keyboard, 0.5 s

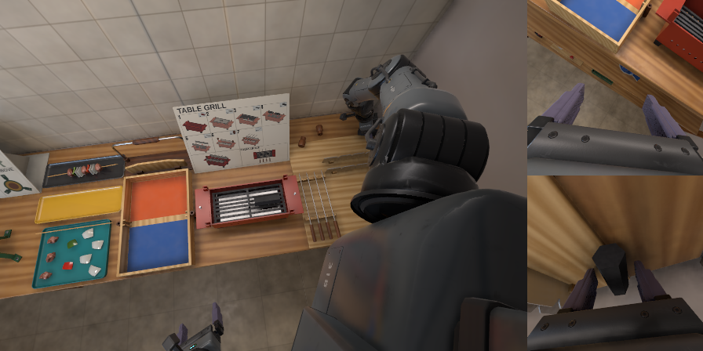R 482 902 564, 50 86 -6, 11 0 99, 60. L -180 751 -145, -24 84 49, 85 -6 52, 94. Base. Head -69 69. Camera 933, 0 93 36, 100 0 0

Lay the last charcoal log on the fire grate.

R> x33
